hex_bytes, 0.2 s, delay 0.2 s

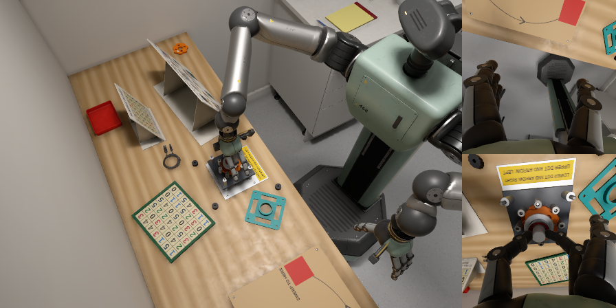R -43 1097 640, 1 100 0, 47 0 -88, 18, tips 0 -19 144, 23 86 142, 0 17 146, -23 86 142. L 368 944 257, 0 100 0, -61 0 80, 126, tips 0 76 145, 23 -74 147, 0 -74 147, -23 -74 147. Base. Camera 1222, -3 86 51, 100 4 0

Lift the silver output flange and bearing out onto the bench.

8037FA771800800800F958008008008008008008008008008007E480C800800800800800800000800800800800800800800800800800800800800800800
